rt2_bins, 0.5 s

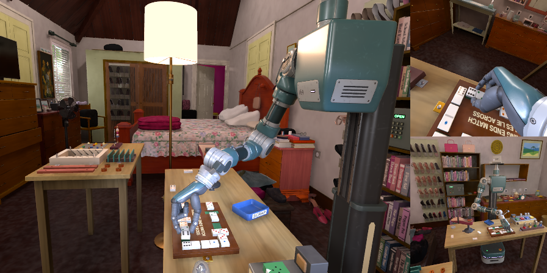R 446 77 844, -3 38 -93, 99 12 1, 11, tips 15 28 124, 16 62 125, 6 45 64, -10 42 58, -21 41 53. Base. Camera 411 699 1217, -2 -99 -17, -100 2 3

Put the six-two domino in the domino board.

0 128 128 125 127 137 132 255 128 128 128 128 128 128 128 128 128 128 128 128 128 128 128 128 128 128
